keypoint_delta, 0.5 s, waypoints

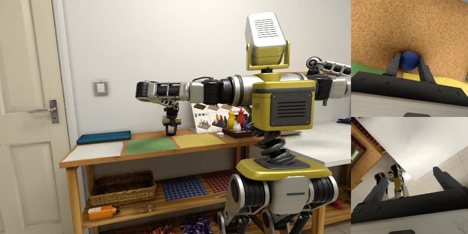R 716 109 1018, 0 100 0, 98 0 -22, 110. L -40 284 1216, -9 93 36, 97 0 24, 42. Base. Camera 301, -1 15 99, 100 4 0

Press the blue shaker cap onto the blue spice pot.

R501500500500500500500500502 L510440490490500498510500502 B500500500
